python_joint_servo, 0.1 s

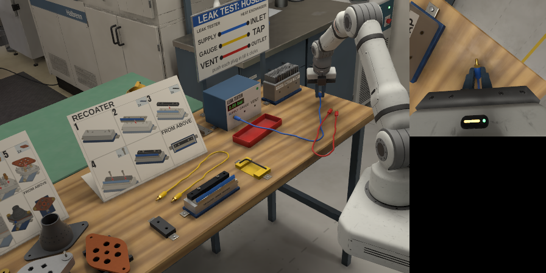R joints 50 43 86 -5 40 19, 471 -513 38, 8 -19 -98, -91 -42 0, 14. Torso joints 521. Base. Camera -94 1152 920, 49 -70 -52, -85 -53 -9
arm.servo_j([0.875, 0.749, 1.498, -0.094, 0.692, 0.333])
arm.gripper.move(0.014)
torso.move(0.521)
base.move(0.000, 0.000, 0.000)

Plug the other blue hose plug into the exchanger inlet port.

arm.servo_j([0.859, 0.731, 1.469, -0.008, 0.721, 0.014])
arm.gripper.move(0.000)
